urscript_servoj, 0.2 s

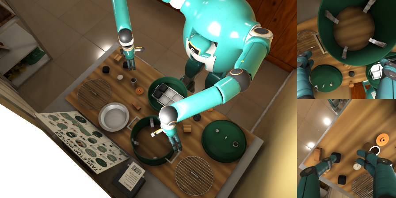R joints 118 78 -111 115 106 -68 4, 419 -263 969, 0 0 -100, 66 75 0, 50, tips 0 -34 145, 12 33 146, -12 33 147. L joints 117 40 -108 49 -56 85 -83, 617 184 1043, -1 1 -100, -33 -94 -1, 126, tips 0 88 137, 12 -87 138, -12 -87 139. Torso joints 473. Base. Camera 863 375 2087, -27 -33 -90, -68 73 -6
servoj([2.0527, 1.3589, -1.9373, 2.0079, 1.8417, -1.1790, 0.0693]) # right
rq_move(154) # right
set_thumb([0.000, -0.034, 0.145]) # right
set_index([0.012, 0.033, 0.146]) # right
set_middle([-0.012, 0.033, 0.147]) # right
servoj([2.0376, 0.7027, -1.8823, 0.8520, -0.9860, 1.4777, -1.4469]) # left
rq_move(0) # left
set_thumb([0.000, 0.088, 0.137]) # left
set_index([0.012, -0.087, 0.138]) # left
set_middle([-0.012, -0.087, 0.139]) # left
set_torso([0.473])
set_base([0.000, 0.000, 0.0000])

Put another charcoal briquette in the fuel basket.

servoj([2.0191, 1.4230, -2.0107, 1.9809, 1.7993, -1.1226, 0.1147]) # right
rq_move(153) # right
servoj([2.0340, 0.6996, -1.8826, 0.8475, -0.9857, 1.4781, -1.4489]) # left
set_index([0.012, -0.087, 0.139]) # left
